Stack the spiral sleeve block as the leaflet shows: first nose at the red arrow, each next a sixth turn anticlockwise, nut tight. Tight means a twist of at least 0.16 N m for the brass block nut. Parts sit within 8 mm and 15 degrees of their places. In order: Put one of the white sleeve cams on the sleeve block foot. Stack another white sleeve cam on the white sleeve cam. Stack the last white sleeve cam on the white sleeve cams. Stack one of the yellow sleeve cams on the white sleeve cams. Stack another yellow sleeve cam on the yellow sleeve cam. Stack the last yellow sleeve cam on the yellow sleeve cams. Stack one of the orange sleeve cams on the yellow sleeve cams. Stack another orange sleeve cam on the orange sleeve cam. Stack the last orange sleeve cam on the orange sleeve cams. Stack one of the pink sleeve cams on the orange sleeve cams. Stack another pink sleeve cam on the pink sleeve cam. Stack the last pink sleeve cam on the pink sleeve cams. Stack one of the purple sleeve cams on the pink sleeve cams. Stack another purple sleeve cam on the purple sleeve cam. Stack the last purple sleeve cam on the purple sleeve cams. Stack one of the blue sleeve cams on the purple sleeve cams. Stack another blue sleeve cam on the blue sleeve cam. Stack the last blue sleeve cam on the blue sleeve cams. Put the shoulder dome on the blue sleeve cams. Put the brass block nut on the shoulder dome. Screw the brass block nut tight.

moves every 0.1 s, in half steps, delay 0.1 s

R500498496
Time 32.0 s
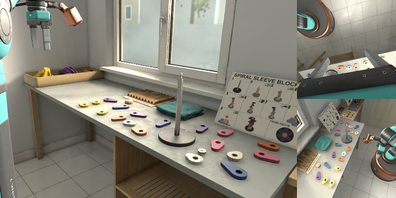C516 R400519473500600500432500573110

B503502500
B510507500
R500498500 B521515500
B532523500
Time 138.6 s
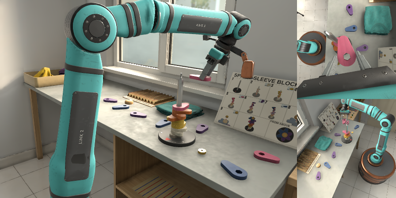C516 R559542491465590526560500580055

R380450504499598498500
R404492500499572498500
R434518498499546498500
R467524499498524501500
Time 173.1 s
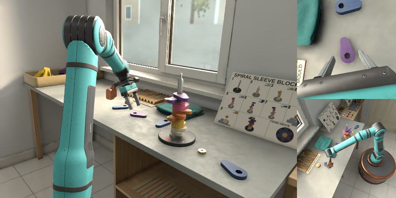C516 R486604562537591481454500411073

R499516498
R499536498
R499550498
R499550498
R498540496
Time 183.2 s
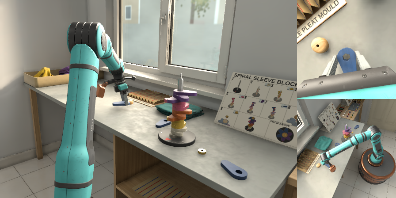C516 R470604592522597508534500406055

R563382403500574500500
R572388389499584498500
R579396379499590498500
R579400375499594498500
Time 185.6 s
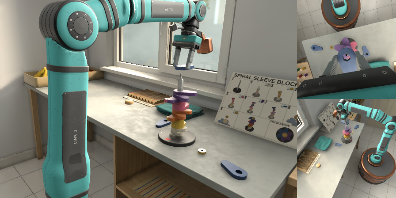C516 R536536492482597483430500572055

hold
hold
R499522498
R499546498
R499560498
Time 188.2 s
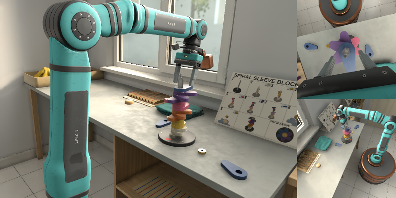C516 R541553494483597482428500570073

R614512405492448506500
R592534369492440506500
R575556355493436503500
R560574350492436501500
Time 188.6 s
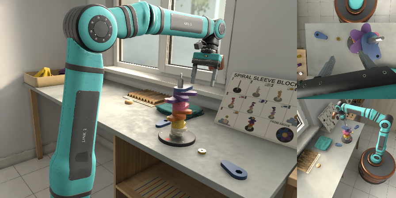C516 R560553484485595474413499550073

R552586353492436501500
R547594356489438500500
R546596358489438500500
R544598359490438498500
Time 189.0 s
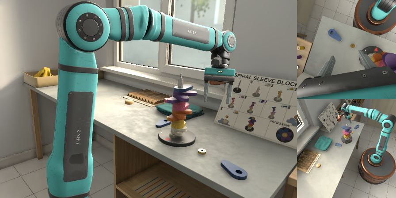C516 R569566461494594467401499516073

R543600362490438498500
R541604363492440497500
R539606372492444497500
R534612387492450497500
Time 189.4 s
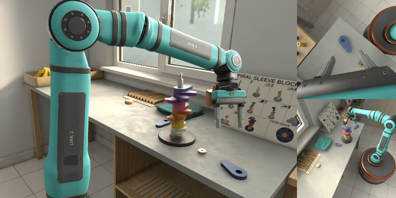C516 R577582439506592462402500483073

R525604415495462498500
R512590447497476497500
R504564474
R498536490499494498500
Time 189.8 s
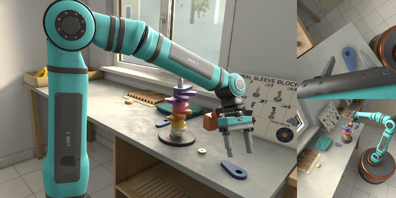C516 R582599423516591462408499460073

hold
hold
hold
hold
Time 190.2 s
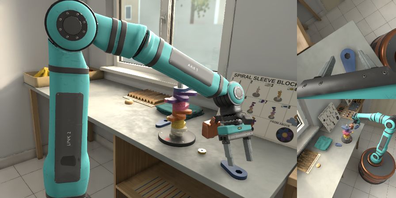C516 R582604422518591462409500458073

hold
hold
R498498501
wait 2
R498516501
R497536499
R497550499
R498550501
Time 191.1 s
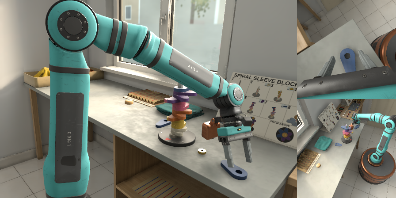C516 R582606422518591462409500458073

R498538501
R498526501500500500476
R497514499
hold
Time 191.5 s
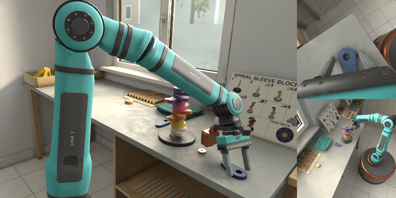C516 R582614422517591462409500458072

hold
R497498499
R497484499
R496462502
R493426509503502501500
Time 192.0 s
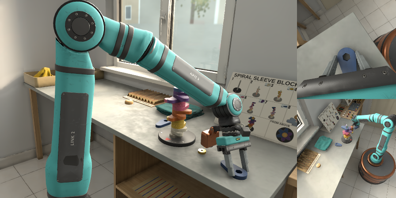C516 R582614422517591462409500458055

R486394519505504502500
R477368534508506503500
R470352548511508504500
R463346562511512504500
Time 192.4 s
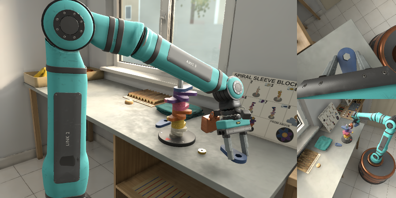C516 R580597426516592464408500460055

R460346569511512504500
R455352578511512504500
R449358585508512503500
R445366595505512502500
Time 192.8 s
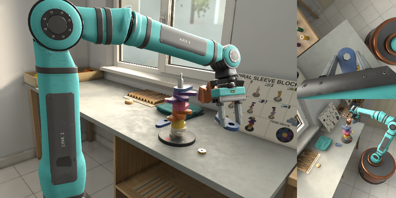C516 R574573437511594469406500466055

R440374604503512501500
R436382610498512501500
R431388613497510499500
R428392616496508500500
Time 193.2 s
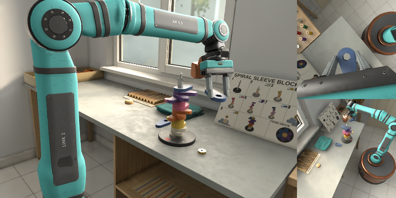C516 R563551456509594469404500472055

R424396616495506498500
R418408618493506499500
R412422619490504498500
R406448617488502498500
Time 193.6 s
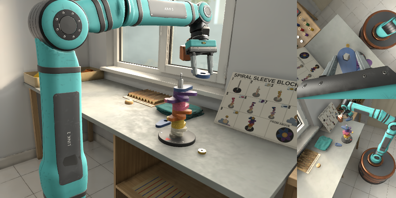C516 R552537472509593466403500475055

R407474608488500498500
R423502583491500499500
R447522558493500499500
R471524530
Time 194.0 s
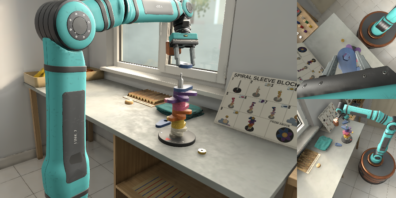C516 R539533489510591460403500475055

R486516513
hold
hold
hold
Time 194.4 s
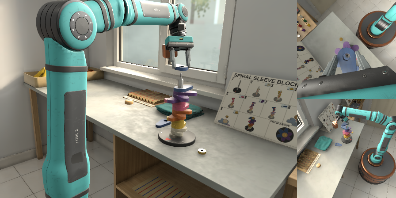C516 R536536491510591459403500475055

hold
hold
R501498497
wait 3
R499522498
R499544498500502500500
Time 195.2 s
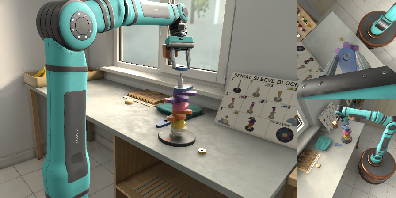C516 R537536491510591459403500475055

R498560496
R499556498
R499548498
R499542498
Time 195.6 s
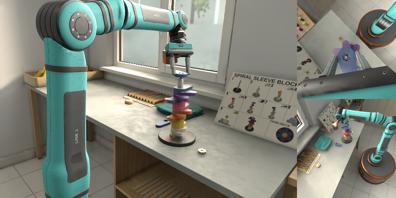C516 R537545491510590458403500476055

R499542498
R499542498
R499538498
R499528498
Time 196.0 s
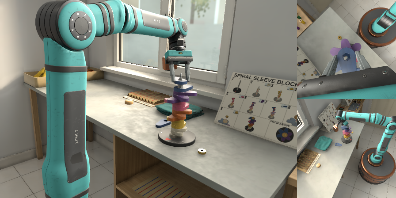C516 R537552491510590458403500476055

hold
R497506499
hold
hold
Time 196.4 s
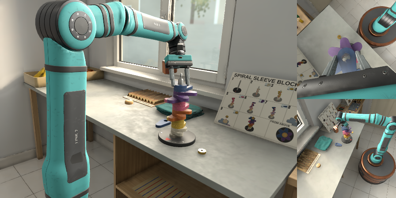C516 R537555491510590458403500476055

R499500498502500499518
hold
hold
hold
hold
